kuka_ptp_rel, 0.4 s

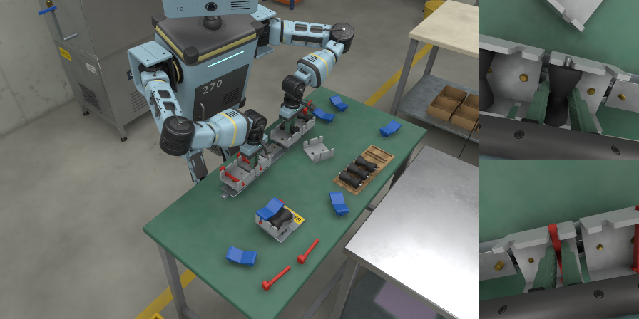R joints 104 24 -107 115 80 -74 82, 367 -67 64, 0 0 -100, 17 -99 0, 9. L joints 105 48 -110 135 74 -76 99, 311 184 72, 0 0 -100, 17 -99 0, 27. Torso joints 480. Base. Camera 1202 -788 1150, -57 44 -69, 63 77 -3

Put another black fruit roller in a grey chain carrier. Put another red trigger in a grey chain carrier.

R: GRIP(20.6)
L: PTP_REL {A1 -0.02, A2 -0.01, A3 -0.03, A4 0.06, A5 -0.08, A6 -0.04, A7 0.06}
L: GRIP(38.0)
